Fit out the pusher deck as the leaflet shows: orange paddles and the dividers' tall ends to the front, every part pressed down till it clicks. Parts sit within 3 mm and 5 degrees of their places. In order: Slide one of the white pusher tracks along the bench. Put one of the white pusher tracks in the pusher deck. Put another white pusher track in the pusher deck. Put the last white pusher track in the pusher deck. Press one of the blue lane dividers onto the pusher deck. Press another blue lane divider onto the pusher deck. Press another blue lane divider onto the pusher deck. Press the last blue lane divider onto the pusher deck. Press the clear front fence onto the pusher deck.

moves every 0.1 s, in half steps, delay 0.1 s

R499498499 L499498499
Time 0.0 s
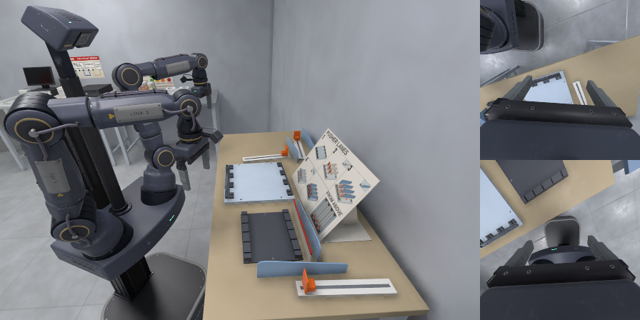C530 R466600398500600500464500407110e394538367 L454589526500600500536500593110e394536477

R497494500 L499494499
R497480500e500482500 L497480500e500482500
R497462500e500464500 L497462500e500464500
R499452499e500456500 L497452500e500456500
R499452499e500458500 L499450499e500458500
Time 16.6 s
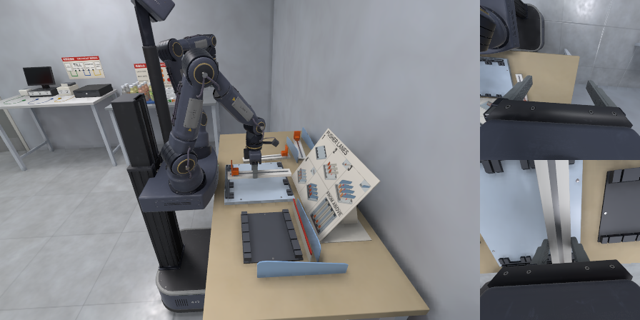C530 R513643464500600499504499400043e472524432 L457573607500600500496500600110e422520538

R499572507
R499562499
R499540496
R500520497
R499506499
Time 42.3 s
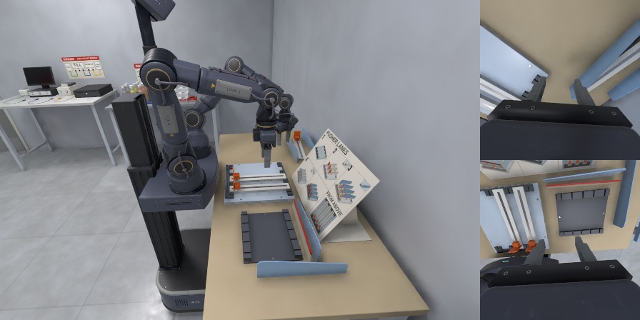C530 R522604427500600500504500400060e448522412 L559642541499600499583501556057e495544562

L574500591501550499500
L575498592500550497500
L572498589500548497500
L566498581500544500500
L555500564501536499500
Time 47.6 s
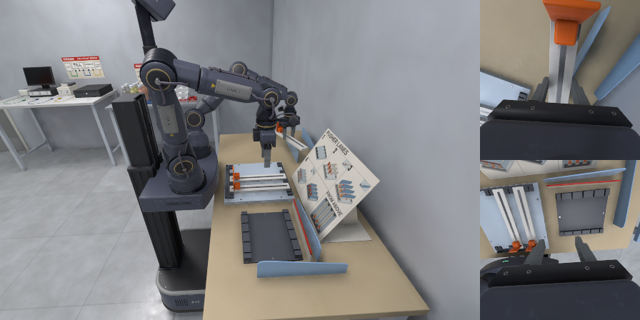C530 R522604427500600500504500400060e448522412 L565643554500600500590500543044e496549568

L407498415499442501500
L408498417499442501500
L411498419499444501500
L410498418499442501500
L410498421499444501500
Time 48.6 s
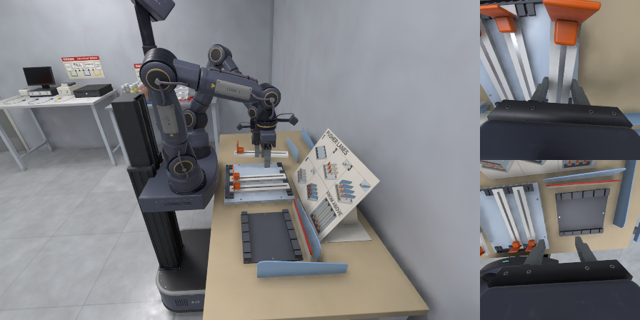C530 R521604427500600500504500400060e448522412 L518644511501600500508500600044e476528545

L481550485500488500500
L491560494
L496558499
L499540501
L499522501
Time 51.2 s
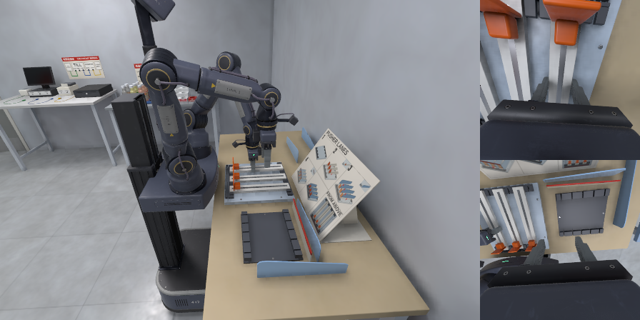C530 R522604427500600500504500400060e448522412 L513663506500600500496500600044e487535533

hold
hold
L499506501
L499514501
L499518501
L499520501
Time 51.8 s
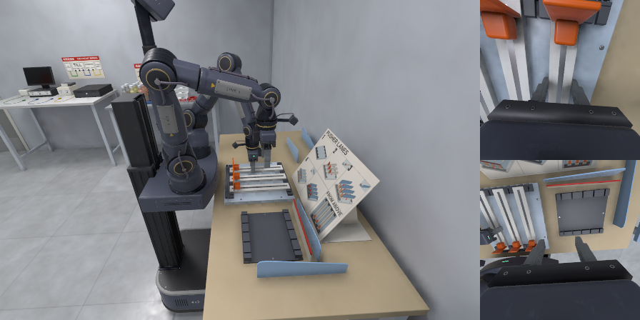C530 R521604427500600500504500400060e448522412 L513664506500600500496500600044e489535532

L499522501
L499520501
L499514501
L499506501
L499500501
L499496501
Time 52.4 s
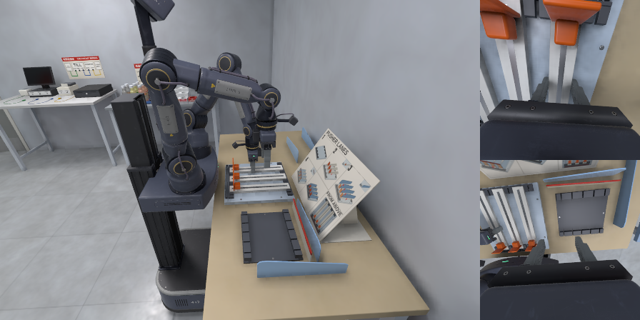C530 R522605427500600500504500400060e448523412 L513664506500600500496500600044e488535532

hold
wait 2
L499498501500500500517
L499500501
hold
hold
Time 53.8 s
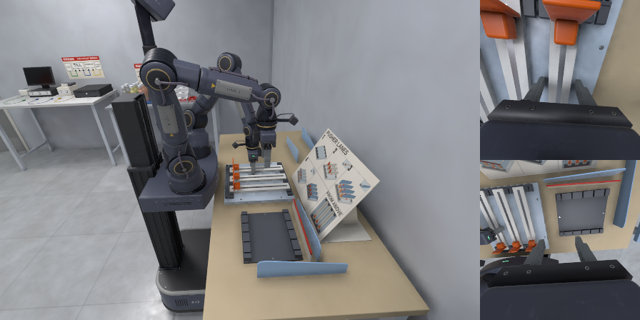C530 R522604427500600500504500400060e448522412 L513663507500600500496500600061e488535532

L526424522500480500500
L546420542500464500500
L570426560500448500500
L585454571500438500500
L590480576500434500500
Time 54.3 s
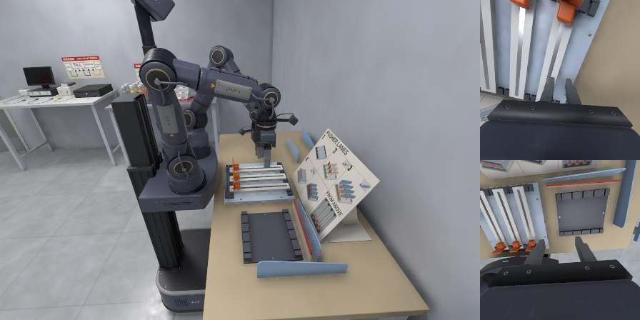C530 R521604427500600500504500400060e448522412 L523645515500600500470500595022e479529543

L593494579500432500500
L592498578500432500500
L593500579500432500500
L590500576501434499500
L590500576501434499500
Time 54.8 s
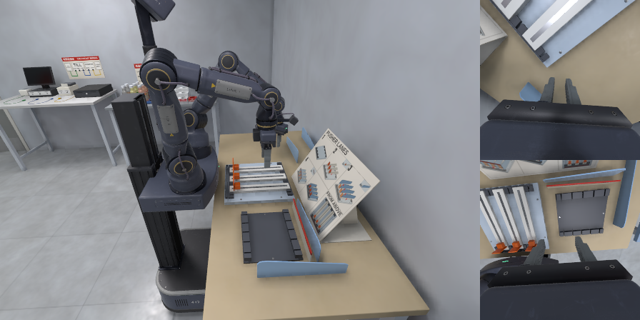C530 R522604427500600500504500400060e448522412 L549643536499600500419499559022e489535546

L587498574500436497500
L580498567500440497500
L567498557501450499500
L544500538500466500500
L526500522500480500500
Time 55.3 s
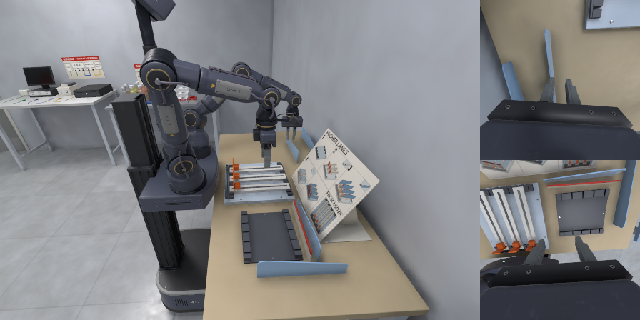C530 R522604427500600500504500400060e448522412 L572643554500600500400500505022e502549547

L510506510
L501512501
L499514499500500497500
L499514501
L497510500
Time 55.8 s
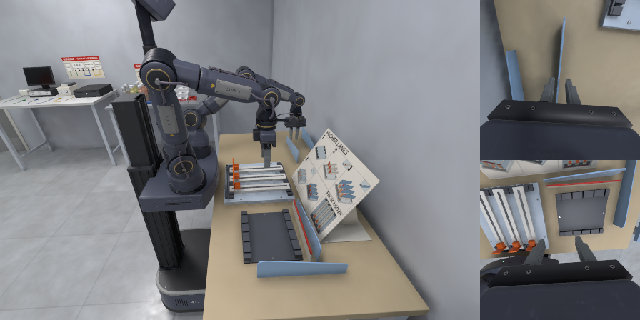C530 R522604427500600500504500400060e448522412 L576645557500600500400500496022e505553547

hold
hold
hold
L499504501
L499514501
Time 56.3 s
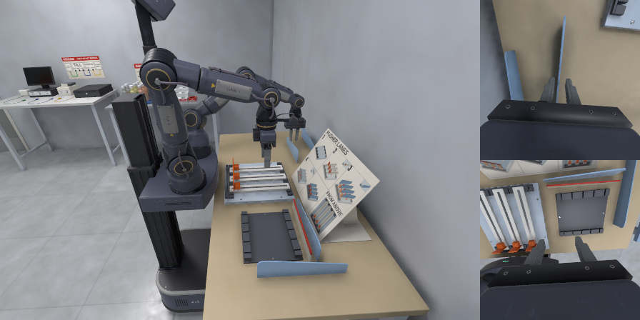C530 R522604427500600500504500400060e448522412 L576647557500600500400500496022e506553547

L500534500
L500550500
L499558501
L497554500
L497538500
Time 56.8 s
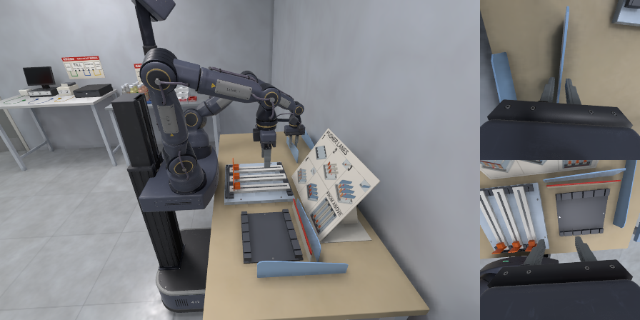C530 R522604427500600500504500400060e448522412 L576659557500600500400500496022e509558548

L499520501
hold
hold
L499498499500500500479
hold
hold
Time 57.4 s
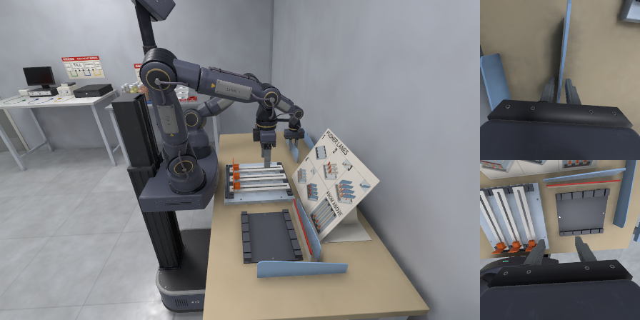C530 R522604427500600500504500400060e448522412 L576663557500600500400500496022e511561548

L499498501
hold
hold
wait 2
L497488500
L494474497500502500500
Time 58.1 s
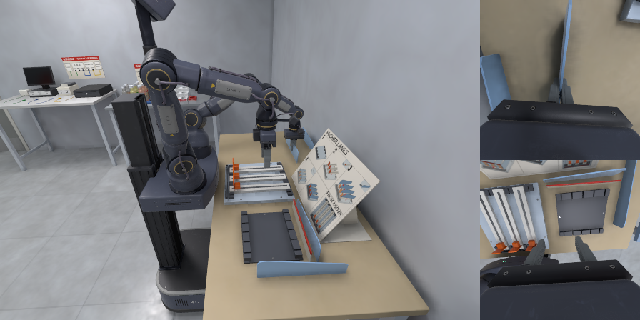C530 R522604427500600500504500400060e448522412 L576663557500600500400500496003e511561548

L483454486500510500500
L468440472500520500500
L450448451500534500500
L431470436501548501500
L418486423501556501500e453446491
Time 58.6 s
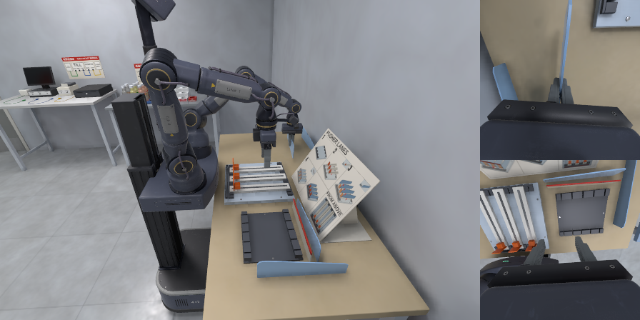C530 R521604427500600500504500400060e448522412 L570652551500600500401500511003e504550546

L414494419500558500500
L415498421499558501500
L412498418499560501500
L412498418500560500500
L414498419500560500500
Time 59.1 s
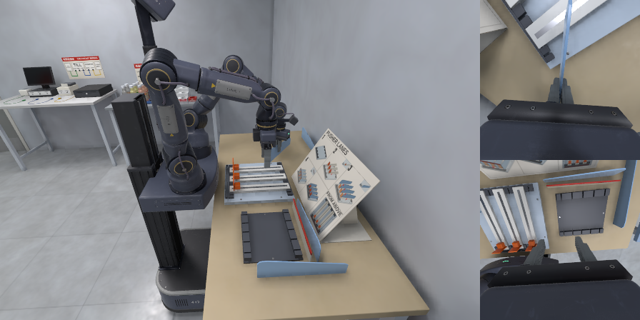C530 R522604427500600500504500400060e448522412 L547650530500600500421500562003e491538543

L411500416499562501500
L414498419499558501500
L414498419501558501500
L418498423500556500500
L431500436500546500500
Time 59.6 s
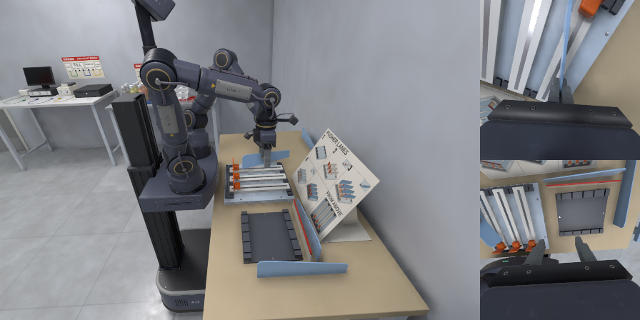C530 R522604427500600500504500400060e448522412 L524650507500600500467500594003e483531537

L445498450500536500500
L467498471499522501500
L484500488499510501500
L494506497
L497512500
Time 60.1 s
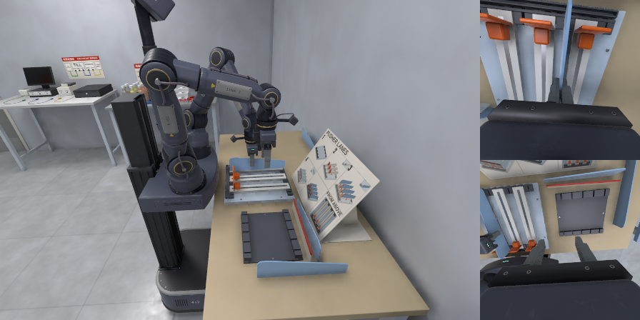C530 R522604427500600500504500400060e448522412 L512650496500600500495500600003e480530532

L499516501500500500500
L499516501
hold
hold
L499498501
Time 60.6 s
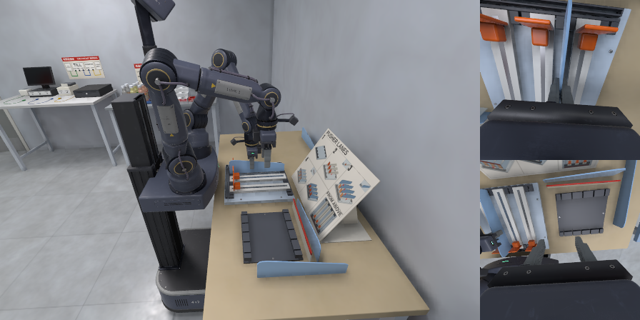C530 R522604427500600500504500400060e448522412 L512654496500600500496500600003e482531531

hold
L499500501
L499502501
L497506503
L497508503
L499508501
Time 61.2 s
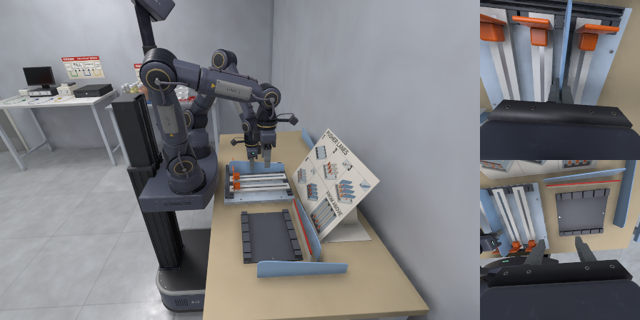C530 R522604427500600500504500400060e448522412 L511655496500600500496500600003e483532530

L497508500
L497508500
L499506501
L499504501
hold
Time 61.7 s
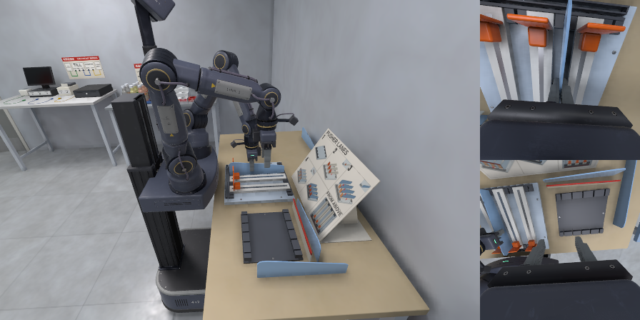C530 R522604427500600500504500400060e448522412 L511658496500600500496500600003e484533529

L499500501
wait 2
L499506501
L499514501
L499516501
L499520501
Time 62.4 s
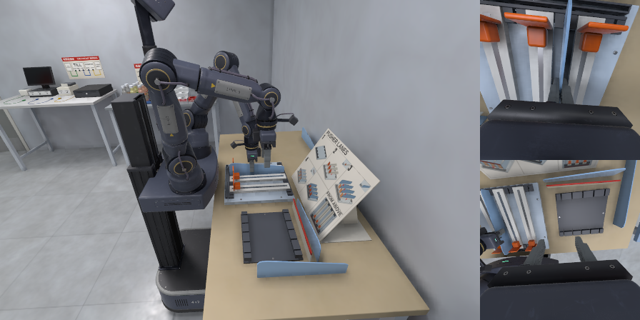C530 R521604427500600500504500400060e448522412 L511659496500600500496500600003e485533528

L499522501
L499520501
L499514501
L499506501
L499500501
L499496501
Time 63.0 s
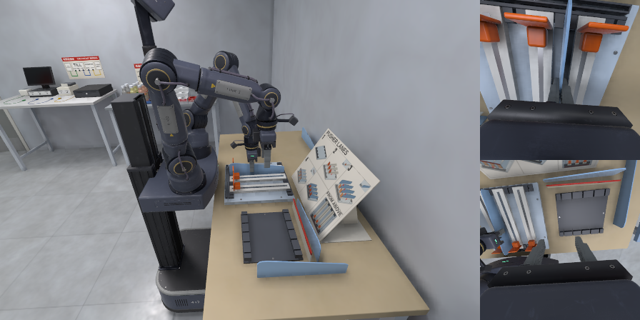C530 R522605427500600500504500400060e448523412 L511659496500600500496500600003e485534528

hold
hold
hold
L499500501500500500519
hold
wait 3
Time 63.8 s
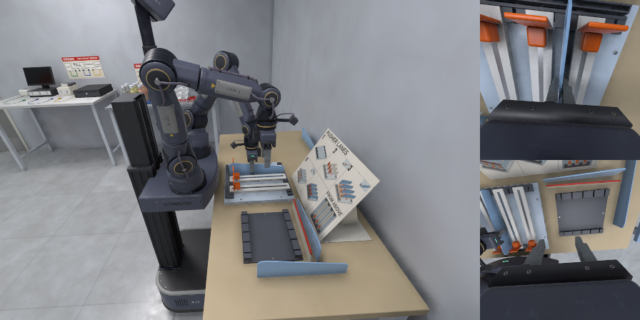C530 R522604427500600500504500400060e448522412 L511659496500600500496500600014e485533528

hold
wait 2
L499488501
L499474501
L497452500
L499434501
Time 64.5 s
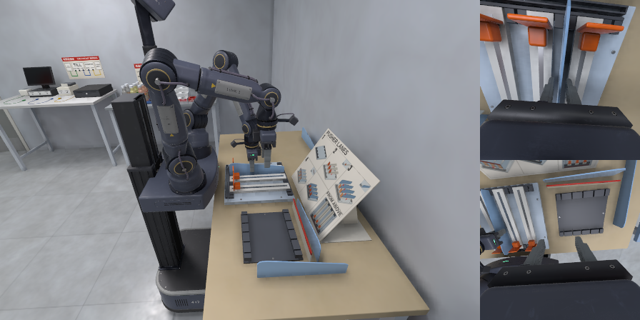C530 R522604427500600500504500400060e448522412 L511656496500600500496500600022e483532529

L501438504499498499500
L507460510500496500513
L527480526501488499500
L547492543501476496500
L569498561498466493500
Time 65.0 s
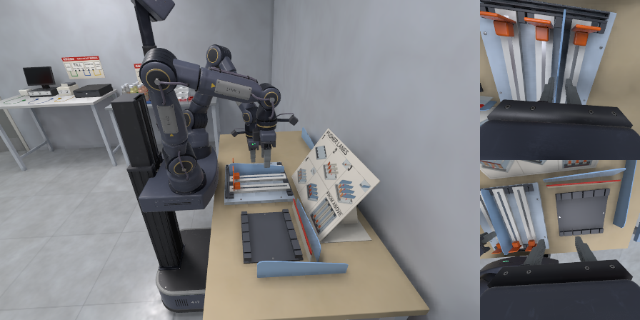C530 R521604427500600500504500400060e448522412 L514644499501600500492500600022e477528537

L579500574498460493500
L588500582498458490500
L589500581498458490500
L592498583498456490500
L589498584497456492500
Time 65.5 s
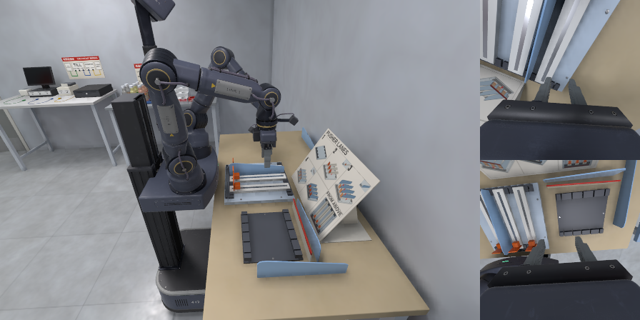C530 R522604427500600500504500400060e448522412 L539644520508600500453504588035e483531543

L588498582496456490500
L590498582496456490500
L587498579496458490500
L590500582494456489500
L589500581493458490500
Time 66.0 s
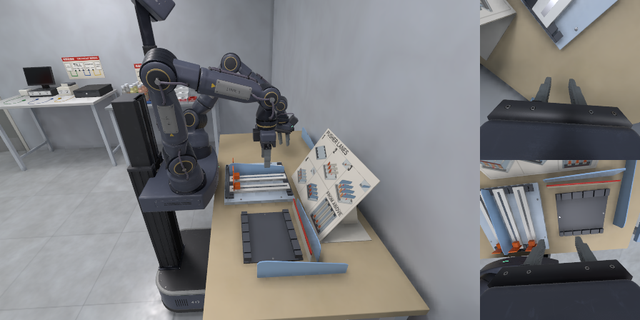C530 R522604427500600500504500400060e448522412 L561643540515599501424511564035e491537547

L589498581493458490500
L589498581493456490500
L590498582491456489500
L587498579490460490500
L587498579490460490500
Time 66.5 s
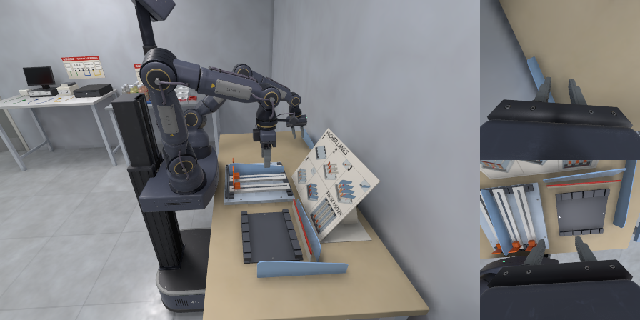C530 R522604427500600500504500400060e448522412 L586644562523597502406521528035e503551553

L577498570490462490500
L567498560491468492500
L544498540496480493500
L524500521499488496500
L510502507
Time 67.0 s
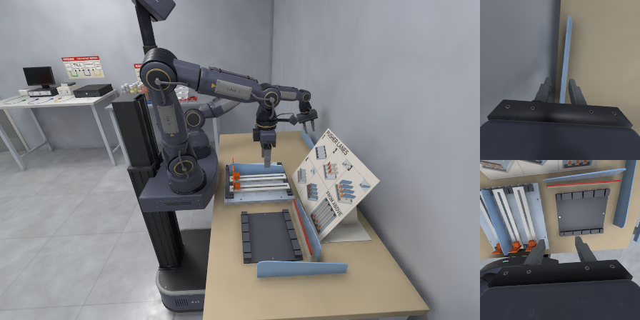C530 R522604427500600500504500400060e448522412 L606644580528596502404528496035e514573559

L501510501
L499514501
L497516500499500499500
hold
hold
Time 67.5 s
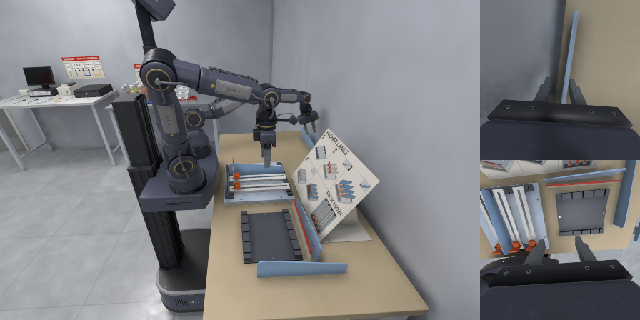C530 R522604427500600500504500400060e448522412 L608647581529596502405529494035e515577560

hold
hold
hold
L497498497
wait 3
L497504500
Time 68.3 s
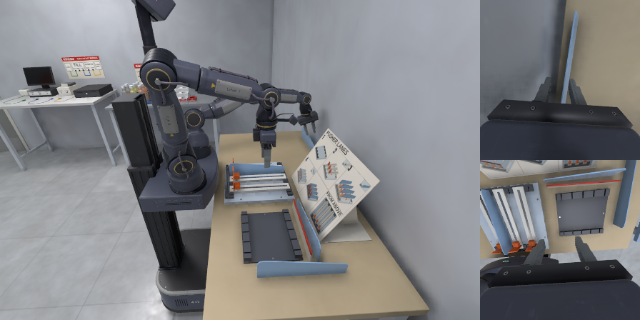C530 R522604427500600500504500400060e448522412 L608647580530596502405530494035e515577560

L497514500
L499534501
L500550500
L500556500
L497556500
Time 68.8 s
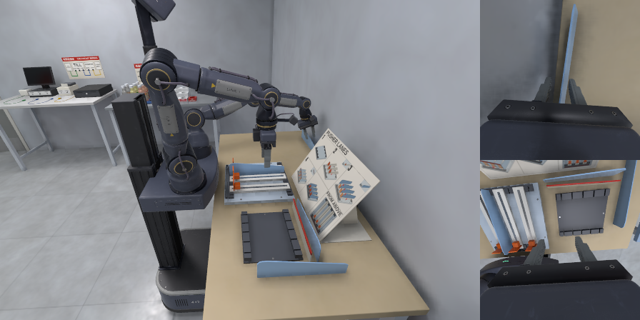C530 R522604427500600500504500400060e448522412 L608657580529596501405529494035e517582560

L497540500
L499520499
hold
hold
L497498500500500500465
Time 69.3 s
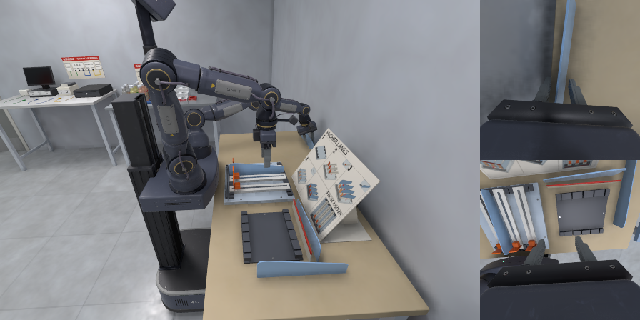C530 R522604427500600500504500400060e448522412 L608663580529596502405530494035e518585560

hold
hold
hold
hold
hold
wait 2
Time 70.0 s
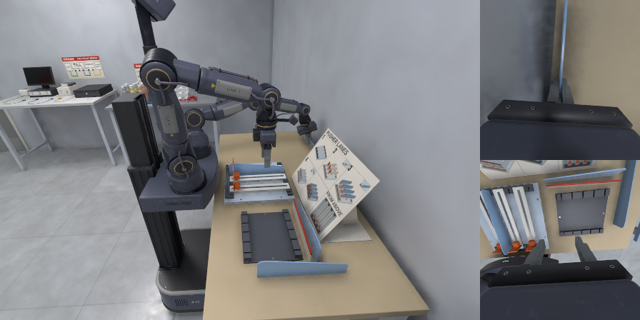C530 R522604427500600500504500400060e448522412 L608663580529596501405529494004e518586560

hold
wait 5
L497488500
L494474500503502500500
L483448503504510501500
L470424508507520501500
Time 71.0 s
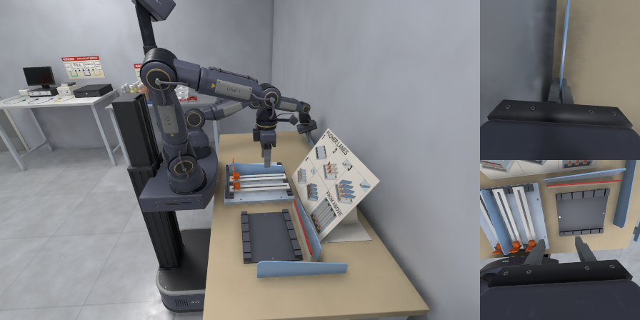C530 R522604427500600500504500400060e448522412 L607660581529596502404529496003e517584560

L448422514511536503500
L430440515514552505500
L421468518516560507500
L418488518517564505500
L418496515518568507500
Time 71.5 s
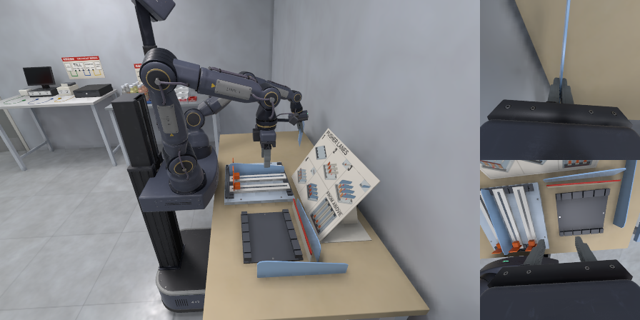C530 R521604427500600500504500400060e448522412 L591645585527596502411524539003e507561564

L420496511518568507500e451456533
L424498507516566507500e452462532
L425500505516568507500e454466528
L428498500516568507500
L429498495516568507500
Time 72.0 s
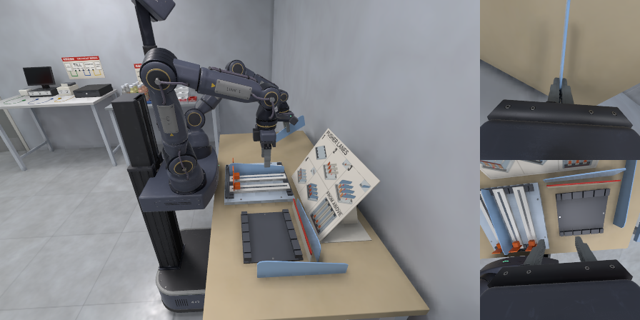C530 R522604427500600500504500400060e448522412 L571645587523597501453510588003e493548572

L432498493514568505500
L438498490514568505500
L440498487513568507500
L442498482513570507500
L445498480511568505500
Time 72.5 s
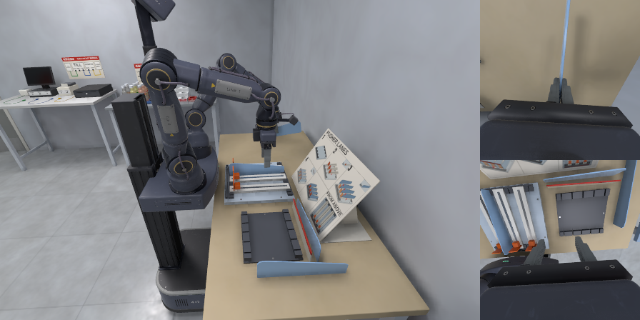C530 R522604427500600500504500400060e448523412 L553645585518598501516496599003e482541576

L446498475511568505500
L449500472511568505500
L451500470510568504500
L454498467509568506500
L456498462509568506500
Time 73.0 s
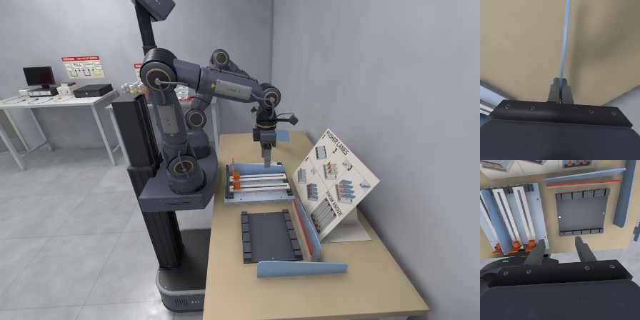C530 R522604427500600500504500400060e448523412 L540646577515599501572489568003e473536578

L460498458509568506500
L463498455509568506500
L465498452507568504500
L468500450506566506500
L469500445506568506500
